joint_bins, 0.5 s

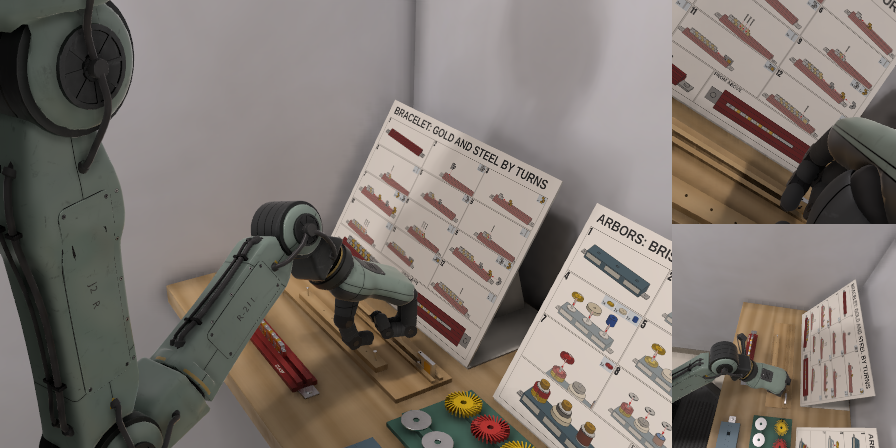R joints -29 -7 123 -21 -80 29, 491 165 51, 7 0 -100, 100 -5 7, 3, tips 22 40 129, 24 72 131, 8 52 89, -13 48 79. Torso joints 650. Camera -12 -724 756, 39 80 -45, 89 -45 -2

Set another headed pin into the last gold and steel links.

128 124 118 127 140 133 6 128 128 128 128 128 128 128 128 128 128 128 128 128
